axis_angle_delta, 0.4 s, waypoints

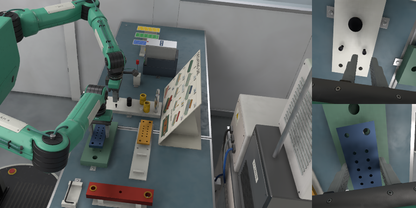R 508 5 65, 3 -3 -100, -100 -1 -3, 56. L 533 242 80, 1 0 -100, 1 -100 0, 25. Base. Camera 766 -978 1070, -2 77 -63, 99 9 7

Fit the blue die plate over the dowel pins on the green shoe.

right position: 0.0 -0.1 -2.4; rotation: -0.14 0.99 -0.09 0.9; gripper: 4.6
left position: 0.2 0.0 -0.1; rotation: 0.46 0.89 -0.02 0.2
base: 0.0 0.0 0.0
